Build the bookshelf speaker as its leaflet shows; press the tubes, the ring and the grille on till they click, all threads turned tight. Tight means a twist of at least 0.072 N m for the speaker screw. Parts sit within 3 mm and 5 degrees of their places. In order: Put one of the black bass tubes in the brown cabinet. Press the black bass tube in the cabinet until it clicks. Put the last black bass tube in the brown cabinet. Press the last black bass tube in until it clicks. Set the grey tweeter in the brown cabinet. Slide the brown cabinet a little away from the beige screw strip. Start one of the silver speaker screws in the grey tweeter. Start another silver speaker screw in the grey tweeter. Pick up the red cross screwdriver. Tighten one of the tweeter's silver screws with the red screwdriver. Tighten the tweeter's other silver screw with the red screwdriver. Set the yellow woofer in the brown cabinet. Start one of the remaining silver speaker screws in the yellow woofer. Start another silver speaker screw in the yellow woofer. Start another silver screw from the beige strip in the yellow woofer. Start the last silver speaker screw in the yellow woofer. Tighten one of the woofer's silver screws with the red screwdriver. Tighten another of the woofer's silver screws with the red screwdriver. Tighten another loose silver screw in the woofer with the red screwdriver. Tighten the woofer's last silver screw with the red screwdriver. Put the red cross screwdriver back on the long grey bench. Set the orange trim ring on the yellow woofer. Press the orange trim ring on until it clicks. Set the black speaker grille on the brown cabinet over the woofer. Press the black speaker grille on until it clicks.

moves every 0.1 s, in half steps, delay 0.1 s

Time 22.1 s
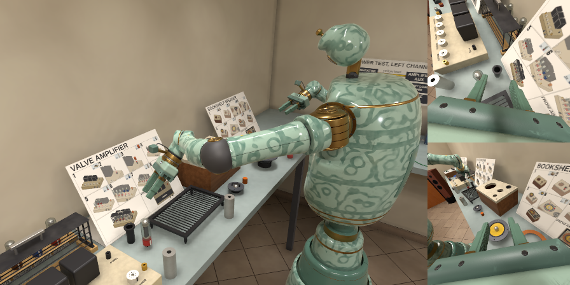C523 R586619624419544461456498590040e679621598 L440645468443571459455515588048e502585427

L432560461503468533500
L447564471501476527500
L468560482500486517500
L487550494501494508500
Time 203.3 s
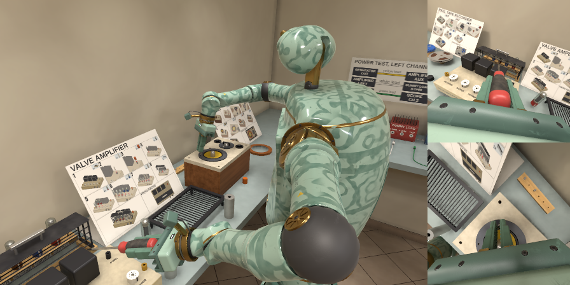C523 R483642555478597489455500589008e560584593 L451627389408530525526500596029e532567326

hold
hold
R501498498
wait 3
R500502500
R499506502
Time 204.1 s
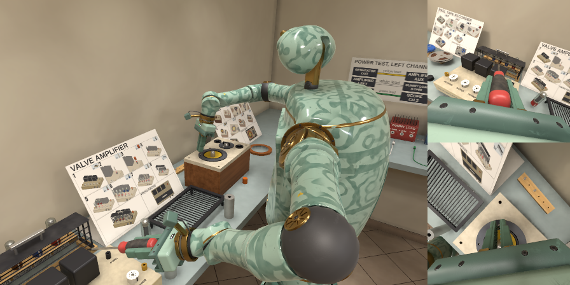C523 R483642555478597489455500590008e560584593 L451627389408530525526500596029e532567326

R498508503
R499508502
R500506500
R500504500
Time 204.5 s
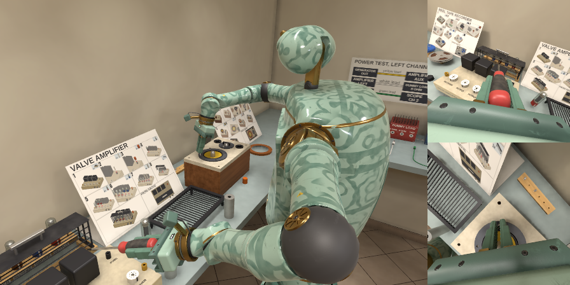C523 R482644555478597489455500589008e560585593 L451627389408530525526500596029e532567326

R502504501
R500504500
hold
R500502500
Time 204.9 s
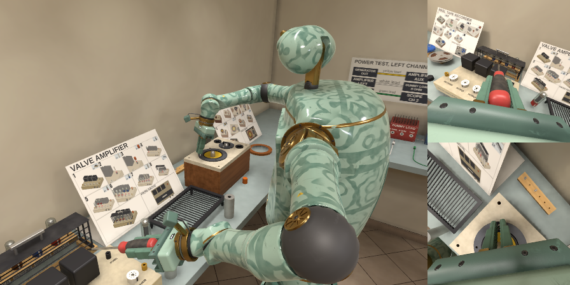C523 R482645555478597489455500589008e560585593 L451627389408530525526500596029e532567326

R500504500
R502508501
R502512501
hold
R500500500
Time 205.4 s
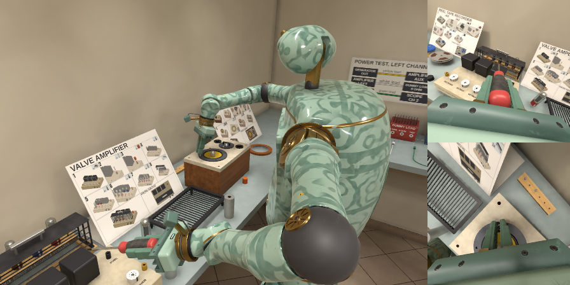C523 R482645555477597489455500589008e560585593 L451627389408530525526500596029e532567326

hold
hold
hold
hold
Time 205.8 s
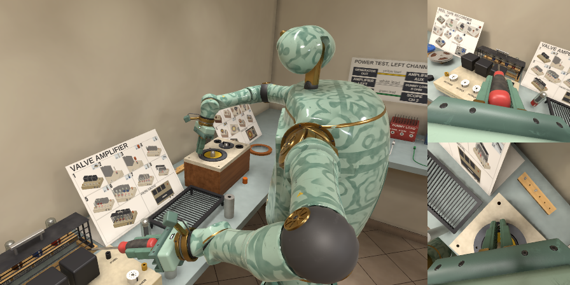C523 R482645555478597489455500590008e560585593 L451627389408530525526500596029e532567326

hold
hold
R501502498
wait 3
R502502501
hold
R501502498
hold
hold
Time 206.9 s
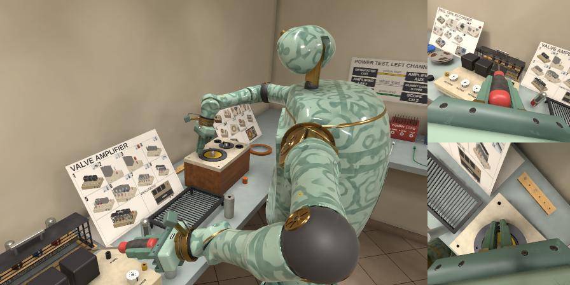C523 R482645555478597489455500590008e560585593 L451627389408530525526500596029e532567326

R500500500
R500502500
hold
R500502500
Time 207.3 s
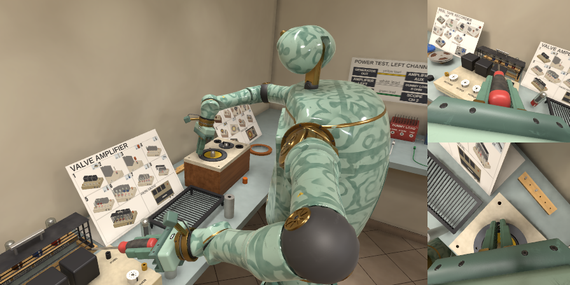C523 R482646555478597489455500589008e560585593 L451627389408530525526500596029e532567326

R500502500
R500504500
hold
R500502500
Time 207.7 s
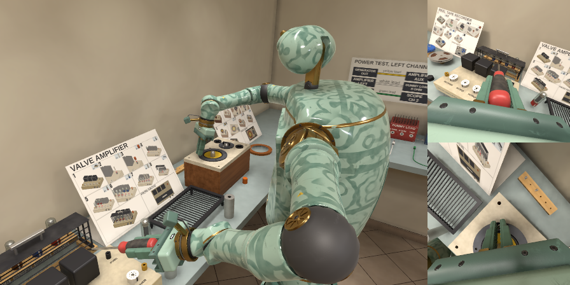C523 R482646555478597489455500589008e560586593 L451627389408530525526500596029e532567326

R500502500
R500502500
R502502501
R502504501
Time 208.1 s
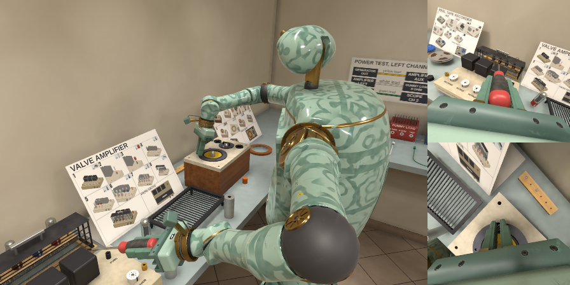C523 R482647555478597489455500589008e560586593 L451627389408530525526500596029e532567326

R500502500
R500504500
hold
R500506500
hold
R500504500
R503504500
R503502500
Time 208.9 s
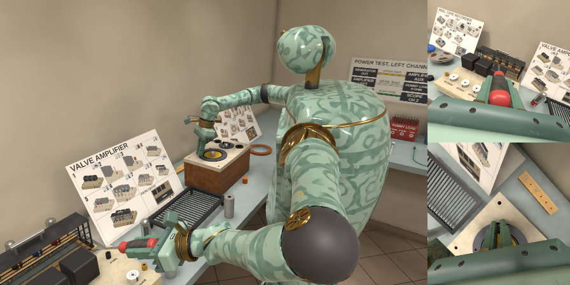C523 R482647555478597489455500590008e560586593 L451627389408530525526500596029e532567326

R500500500
hold
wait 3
R500500500500500500509
hold
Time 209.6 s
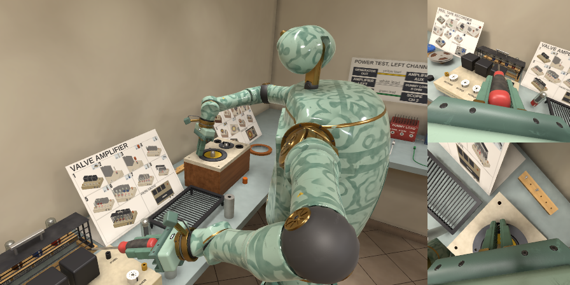C523 R482647555478597489455500589008e560586593 L451627389408530525526500596029e532567326

hold
hold
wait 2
R499474502500502500500
R497452505500508500500
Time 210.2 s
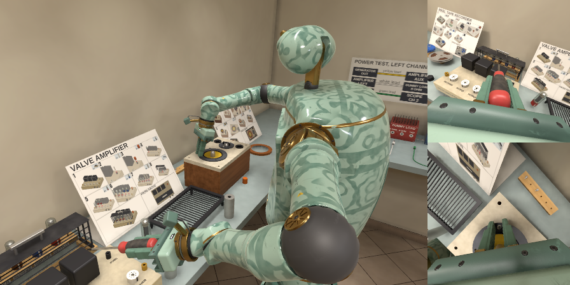C523 R482647555478597489456500590017e560586593 L451627389408530525526500596029e532567326

R487454515500524497500
R476472527500542493500
R458496541501566491500
R447516553503586492500
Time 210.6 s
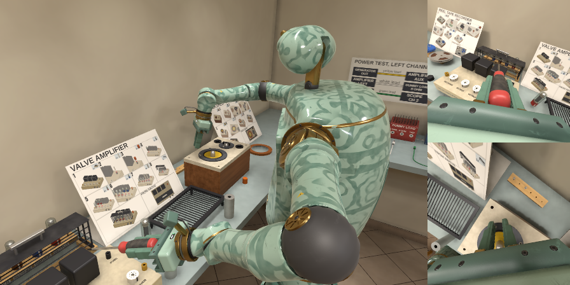C523 R478639559479598494478501598017e557583592 L451627389408530525526500596029e532567326

R442530561505596496500
R439538565506600499500
R438542564507602505500
R440548560509600509500
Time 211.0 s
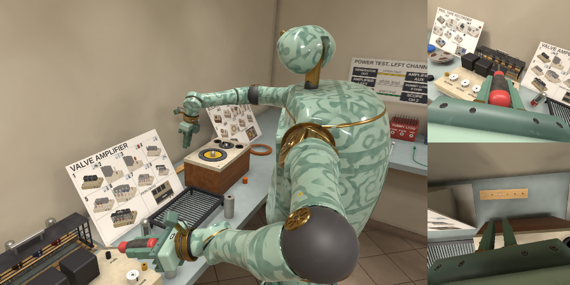C523 R465645573483598511548498588017e546586587 L451627389408530525526500596029e532567326

R451556551507584510500
R464562541507564510500
R478558524505536506500
R491550509504516505500e484514484
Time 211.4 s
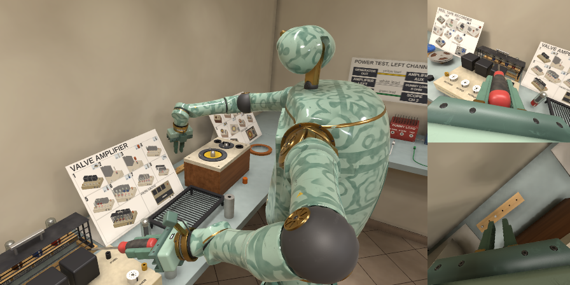C523 R456658583487596524588499548017e535593578 L451627389408530525526500596029e532567326

R499528502
R502508501502500501500
R502500501
hold
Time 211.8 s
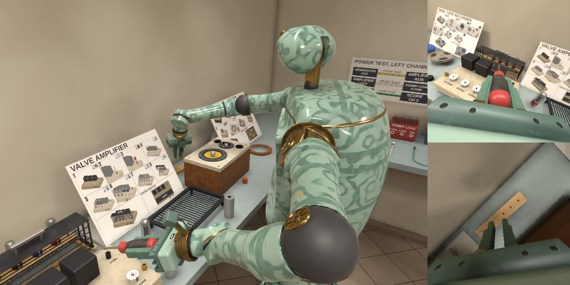C523 R455663583487596526589500545017e533595576 L451627389408530525526500596029e532567326

R498500499
R487510498
R477522498
R482534497
R494542498
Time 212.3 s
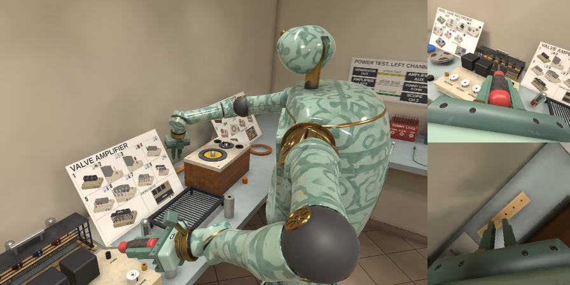C523 R452665583487596526589500545017e530596573 L451627389408530525526500596029e532567326

R500536500
R502526501
R500514500
R500504500
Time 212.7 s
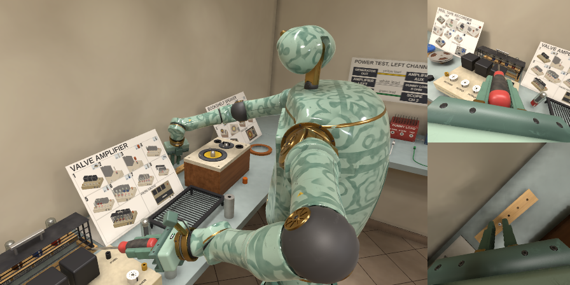C523 R452673583487596526589500545017e529600569 L451627389408530525526500596029e532567326

hold
hold
R502510501
R502520501
R503522500
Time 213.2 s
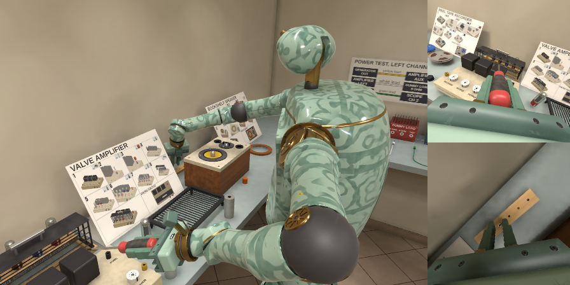C523 R452674583487596526589500545017e529601569 L451627389408530525526500596029e532567326

R501518498
R500512500
hold
hold
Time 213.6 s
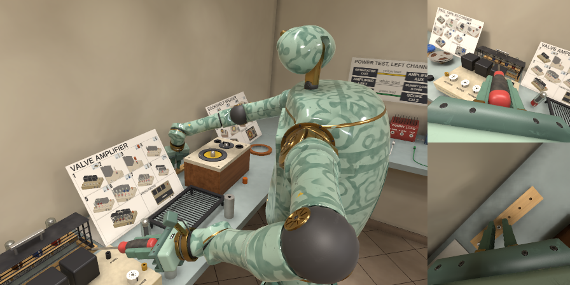C523 R452678583487596526589500545017e528603567 L451627389408530525526500596029e532567326

R502498501500500500490
hold
hold
hold
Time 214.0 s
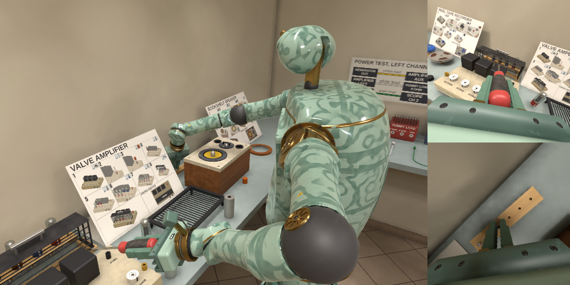C523 R452678583487596526589500545008e528603567 L451627389408530525526500596029e532567326

R501498498500500500497
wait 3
R500474500
R503446500500498500500
R506420499498496499500
R508406496498492499500
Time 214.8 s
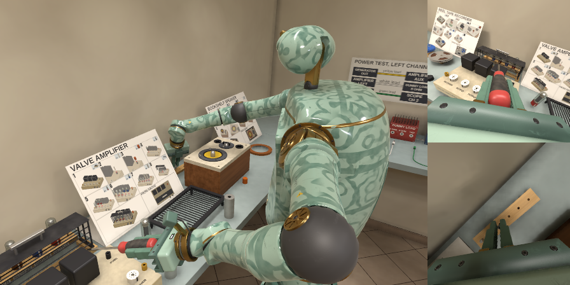C523 R452673583487596526589500545008e529600570 L451627389408530525526500596029e532567326

R511398491497486498500
R519404487496478495500
R537418472496458492500
R555436458494436488500
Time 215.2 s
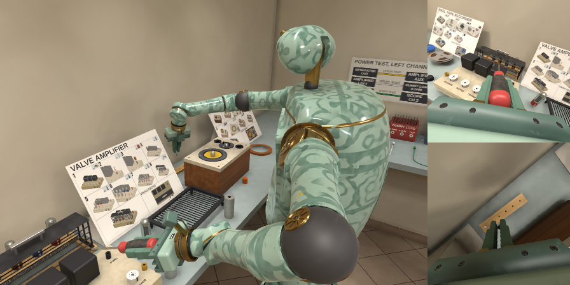C523 R454652581486596523584499554008e534589578 L451627389408530525526500596029e532567326

R569450448492416487500
R576458441491406489500
R580466436490402493500
R580472436491400499500
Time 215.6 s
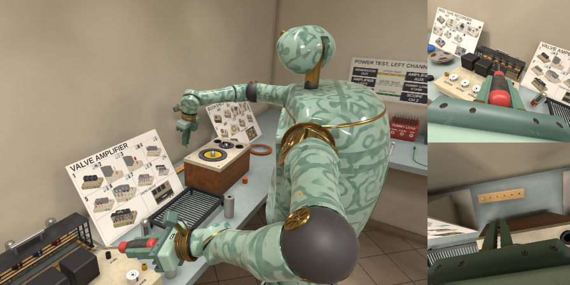C523 R468641570485598510540497591008e546582587 L451627389408530525526500596029e532567326

R582478436492400501500
R582482436491398506500
R581486438490400510500
R578490438491404513500
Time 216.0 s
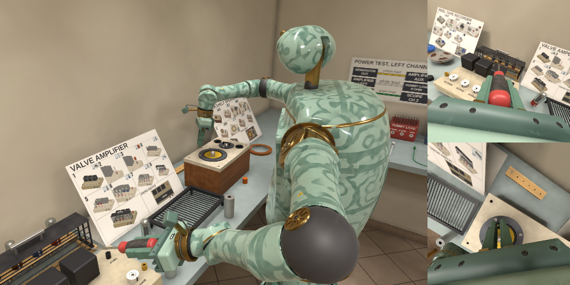C523 R485636557483598492468502595008e560579593 L451627389408530525526500596029e532567326

R564504448494420513500
R547520462495442511500
R528534478495466507500 L500500500
R514540490498484503500
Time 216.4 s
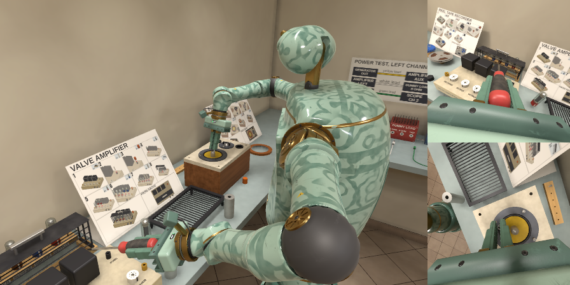C523 R499637546483596478421500561008e570580596 L451627389408530525526500596029e532567326

R505526496499494502500
hold
hold
hold
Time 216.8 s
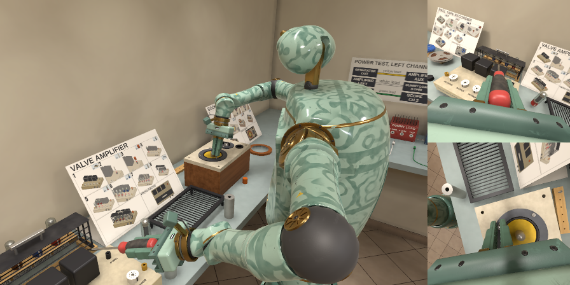C523 R501642544484596475416500555008e571581596 L451627389408530525526500596029e532567326

R500502500
R498504496
R497506493
R498506496
R501504498
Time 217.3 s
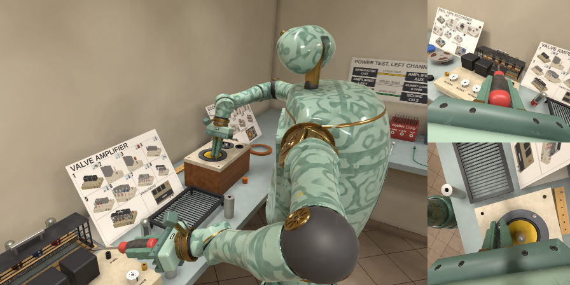C523 R500643544484596475416500555008e570582596 L451627389408530525526500596029e532567326

R503504500
hold
R500502500
R500502500
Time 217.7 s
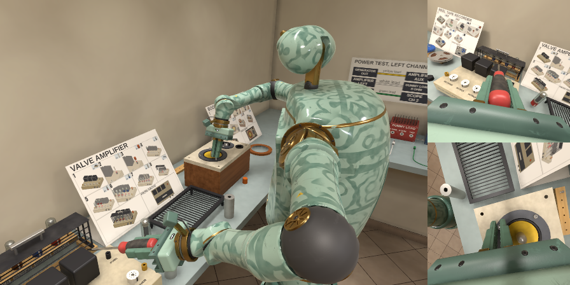C523 R500644544484596476416500555008e570582596 L451627389408530525526500596029e532567326

R500504500
R500506500
R500506500
R501506498
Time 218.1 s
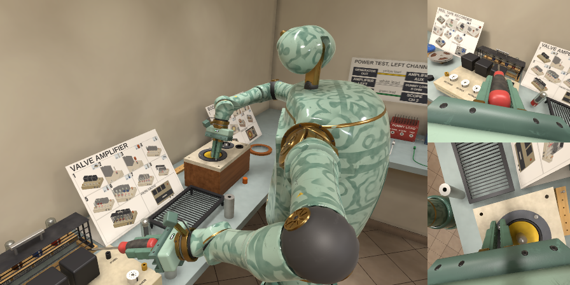C523 R500645544484596475416500555008e570583596 L451627389408530525526500596029e532567326

hold
hold
R502498501
hold
R500498500500500500509
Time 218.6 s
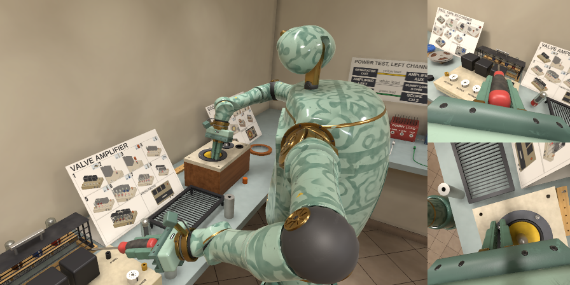C523 R500646544484596475416500555008e570583596 L451627389408530525526500596029e532567326

hold
hold
hold
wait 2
R499476502500502500500
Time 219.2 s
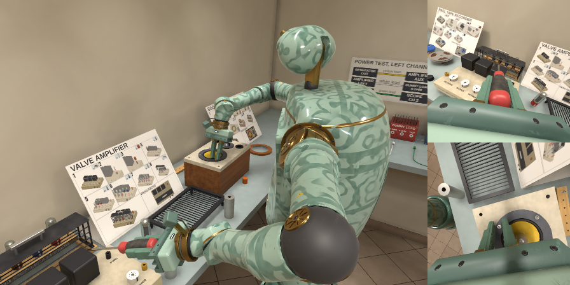C523 R500646544484596475416500555017e570583596 L451627389408530525526500596029e532567326

R492454504500504500500
R472456512499508502500
R451474521498514503500
R425494533498524503500
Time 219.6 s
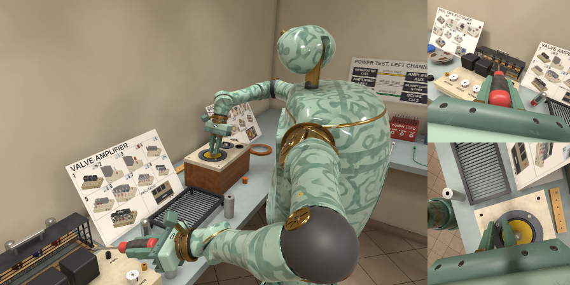C523 R497639545482595476418499558017e569581596 L451627389408530525526500596029e532567326

R409508541497530505500
R401514542497532508500e452510485
R400514544497532508500e447510482
R399516546495532507500e445514478
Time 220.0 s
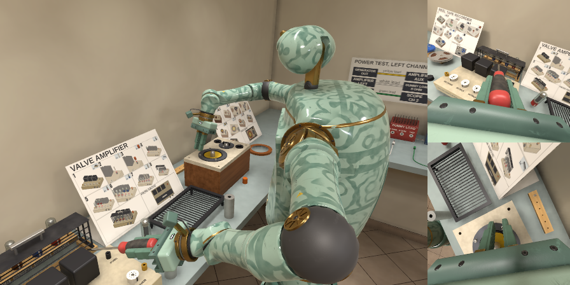C523 R479640553475594478431499573017e560583593 L451627389408530525526500596029e532567326

R399520546494532508500
R399522546496532509500
R404526542494530508500
R421536535494524508500
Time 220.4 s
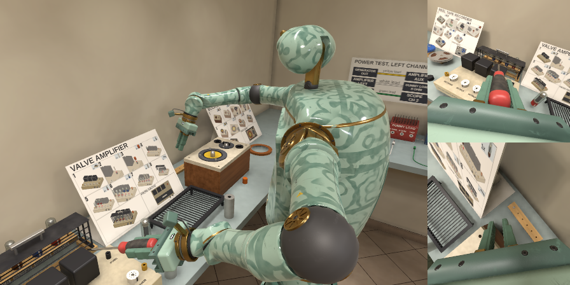C523 R457644563466592481450499587017e547586587 L451627389408530525526500596029e532567326

R441548527497518508500
R468552517499512504500
R487546508
R497528500
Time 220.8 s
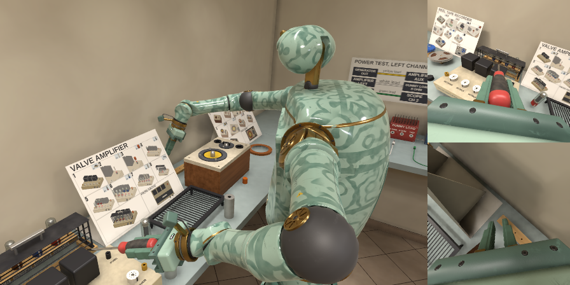C523 R444653568460590483463501593017e538592580 L451627389408530525526500596029e532567326

R500510500
hold
hold
R494520501
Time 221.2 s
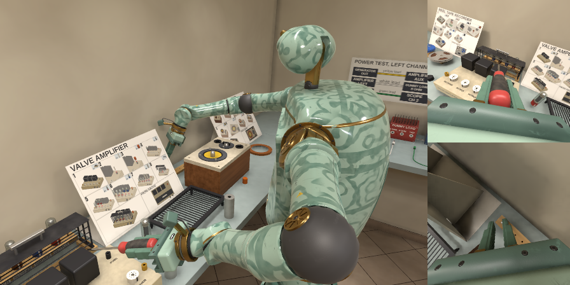C523 R444657568459590483463500593017e537594579 L451627389408530525526500596029e532567326

R492542501
R493556500
R497558500502502501500
R500548500
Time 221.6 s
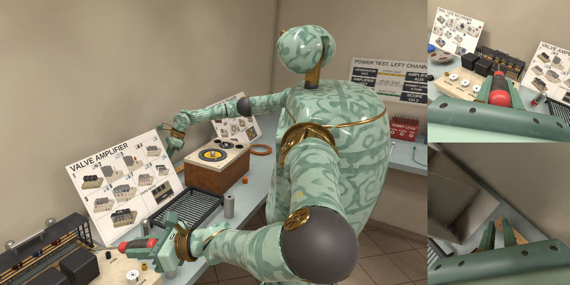C523 R442665569460590483463501593017e535598576 L451627389408530525526500596029e532567326

R502534501
R502516501
hold
R500498500
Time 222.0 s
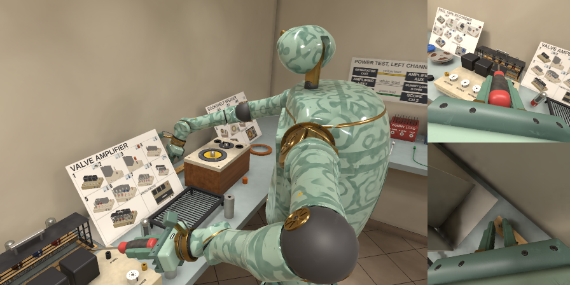C523 R442673569459590484464500593017e534602573 L451627389408530525526500596029e532567326

hold
R500500500
R501510498
R501520498
R501524498500498500500
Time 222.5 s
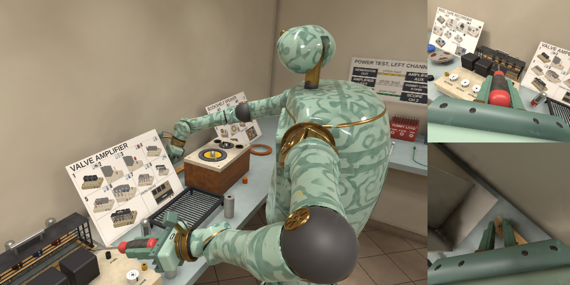C523 R442674569459590484464500593017e534602573 L451627389408530525526500596029e532567326

R501522498
R501512498
R500502500
hold
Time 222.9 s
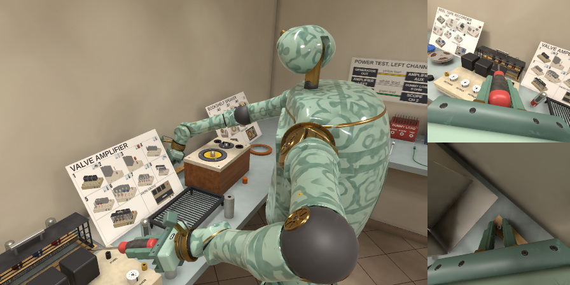C523 R442678568459590484463500593017e533605571 L451627389408530525526500596029e532567326

R500498500500500500490
hold
hold
hold
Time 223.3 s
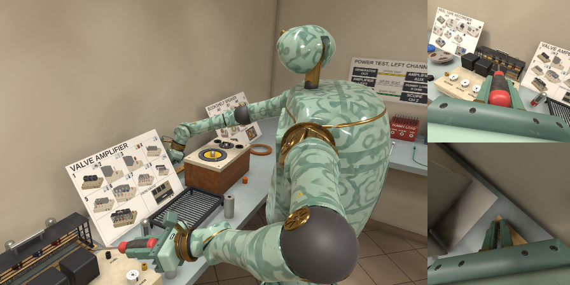C523 R442678568459590484463500593008e533605571 L451627389408530525526500596029e532567326

hold
R502500501500500500497
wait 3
R500472500
R501442498
R503414500
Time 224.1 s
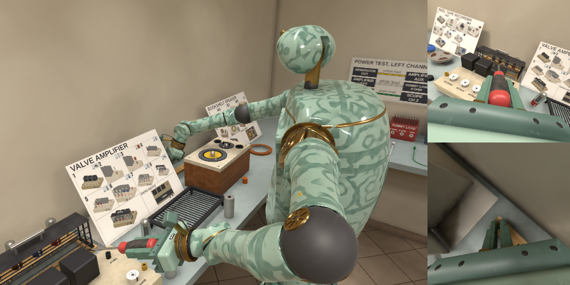C523 R442674568459590484463500593008e533604572 L451627389408530525526500596029e532567326

R506402499
R520404497498496499500
R538414495498494499500
R563430494500490500500
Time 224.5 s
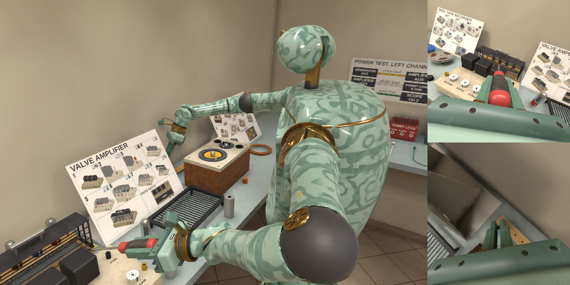C523 R445654568459590483462500592008e538594580 L451627389408530525526500596029e532567326

R587442491500486500500
R600450490500486497500
R601452489500486497500
R601458489498484499500
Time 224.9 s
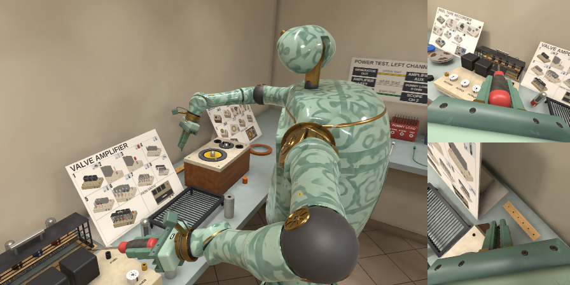C523 R463642566461590480454499589008e553587590 L451627389408530525526500596029e532567326

R606466489498484499500
R609474489500482500500
R610480487500482500500
R611486488498484499500
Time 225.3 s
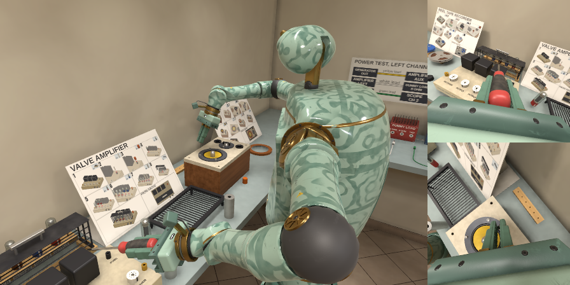C523 R486635564463590476444499583008e573581596 L451627389408530525526500596029e532567326

R607492488498484499500
R589506489498486499500
R566524493498488499500
R540538496
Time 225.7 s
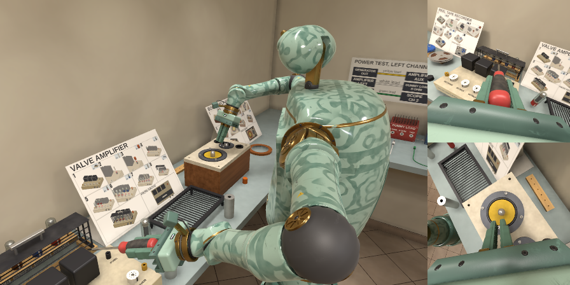C523 R506635561466590472436499576008e593576596 L451627389408530525526500596029e532567326

R518542498
R507528500
hold
hold
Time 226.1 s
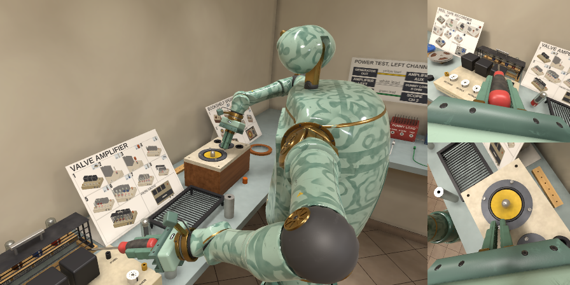C523 R510642561467590471434500575008e597575596 L451627389408530525526500596029e532567326

hold
R501502498
R500506497
R500508497
R501508498
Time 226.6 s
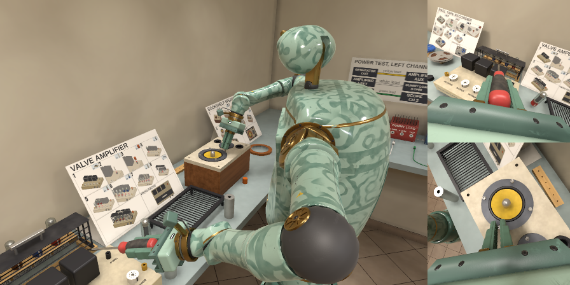C523 R510642561467590471434500575008e597575596 L451627389408530525526500596029e532567326

R500506500
R500504500
R500504500
hold
